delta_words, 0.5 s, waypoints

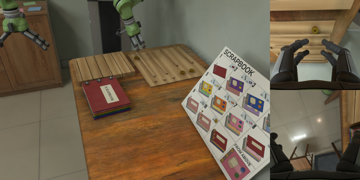R -490 456 919, 0 100 0, 100 0 4, 126, tips 18 -100 127, 18 103 129, -18 101 129, -18 -103 128. L 22 566 1187, 33 94 10, -30 0 95, 34, tips 18 25 147, 18 -25 147, -18 -25 146, -18 25 147. Base. Camera 654, 0 59 81, 100 0 0

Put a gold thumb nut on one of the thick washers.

R right 0t500499499i500500500m500501500r500500500 L left 2 down 58 tipaway 0 open 1t500498500i500501500m500501500r500499500 B500500500
